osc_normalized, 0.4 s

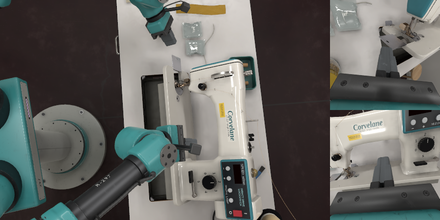R 702 -135 1048, 72 -13 -69, -14 -99 3, 0. L 731 225 894, 32 -64 -69, -43 -75 50, 0. Camera 629 -118 1834, 3 11 -99, 98 -22 1

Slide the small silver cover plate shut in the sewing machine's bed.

[0.020, 0.001, -0.039, 0.039, 0.033, -0.004, 1.00, 0.033, -0.029, -0.066, 0.040, 0.052, -0.011, 1.00]
